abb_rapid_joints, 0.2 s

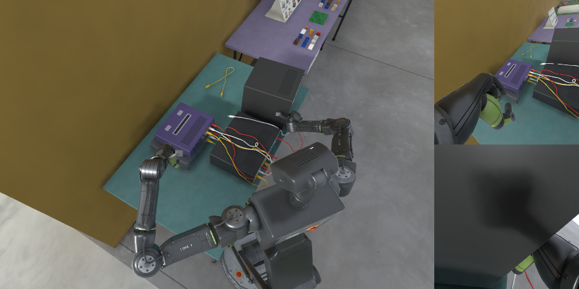R joints 75 44 -119 72 23 -56 137, 604 -424 33, 35 -6 -93, 50 -83 24, 0, tips 13 36 105, 19 56 108, 7 45 63, -10 43 56, -22 42 51. L joints 76 95 -48 118 107 -71 36, 380 334 419, -1 -42 -91, -100 1 0, 11, tips 18 -29 106, 17 -65 107, 6 -43 74, -10 -40 66, -21 -39 60. Torso joints 451. Base. Camera -155 361 1391, 48 -18 -86, -36 -93 0
T_ROB_R: MoveAbsJ [74.7,43.9,-118.8,71.8,22.9,-56.0,137.5], vmax, fine, tool0;
T_ROB_R: g_MoveTo 0.2;
T_ROB_R: Set_thumb [12.6,35.5,105.3];
T_ROB_R: Set_index [18.6,56.1,107.9];
T_ROB_R: Set_middle [6.7,45.4,62.9];
T_ROB_R: Set_ring [-10.5,42.9,55.7];
T_ROB_R: Set_little [-22.0,42.0,51.1];
T_ROB_L: MoveAbsJ [76.2,94.6,-47.8,118.4,107.0,-70.8,35.6], vmax, fine, tool0;
T_ROB_L: g_MoveTo 10.6;
T_ROB_L: Set_thumb [17.8,-28.7,106.4];
T_ROB_L: Set_index [17.5,-65.2,107.5];
T_ROB_L: Set_middle [6.3,-43.4,74.2];
T_ROB_L: Set_ring [-10.0,-39.9,65.9];
T_ROB_L: Set_little [-20.9,-38.8,59.9];
Set_torso [451.5];
Set_base [0.0,0.0,0.0];

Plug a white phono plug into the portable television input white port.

T_ROB_R: MoveAbsJ [74.6,44.6,-118.6,72.2,22.3,-55.5,137.3], vmax, fine, tool0;
T_ROB_R: g_MoveTo 2.1;
T_ROB_R: Set_thumb [12.6,33.6,105.3];
T_ROB_R: Set_index [18.6,58.1,107.9];
T_ROB_R: Set_middle [6.7,44.6,63.6];
T_ROB_R: Set_ring [-10.7,43.2,55.2];
T_ROB_R: Set_little [-21.3,41.2,50.9];
T_ROB_L: MoveAbsJ [76.2,94.6,-47.7,118.4,107.0,-70.8,35.7], vmax, fine, tool0;
T_ROB_L: g_MoveTo 10.7;
T_ROB_L: Set_thumb [17.7,-28.8,106.2];
T_ROB_L: Set_index [17.7,-65.4,107.2];
T_ROB_L: Set_middle [6.2,-43.6,74.5];
T_ROB_L: Set_ring [-10.2,-40.3,65.4];
T_ROB_L: Set_little [-21.0,-39.2,59.6];
Set_base [0.2,0.2,0.1];
